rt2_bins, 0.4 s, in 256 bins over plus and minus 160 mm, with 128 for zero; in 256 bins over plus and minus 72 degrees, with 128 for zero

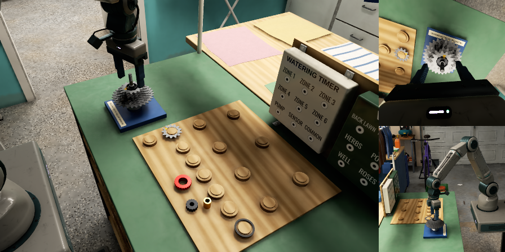R 460 243 988, 1 0 -100, -36 93 0, 71. Base. Camera 230 -464 1461, 39 63 -67, 86 -51 1

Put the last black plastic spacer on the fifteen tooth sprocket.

0 132 82 155 128 128 118 135 128 128 128
